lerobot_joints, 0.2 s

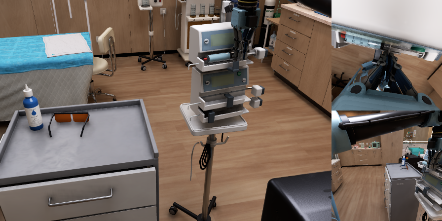R joints -70 14 76 0 90 16, 480 611 1150, 0 0 -100, 81 -59 -1, 2. Camera -547 261 1517, 72 48 -50, 55 -83 0
{"j1.pos": -70.3, "j2.pos": 13.8, "j3.pos": 76.3, "j4.pos": -0.4, "j5.pos": 89.6, "j6.pos": 16.4, "grip.pos": 2}

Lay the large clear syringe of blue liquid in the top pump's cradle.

{"j1.pos": -70.2, "j2.pos": 14.4, "j3.pos": 76.2, "j4.pos": -0.4, "j5.pos": 89.5, "j6.pos": 16.2, "grip.pos": 0}
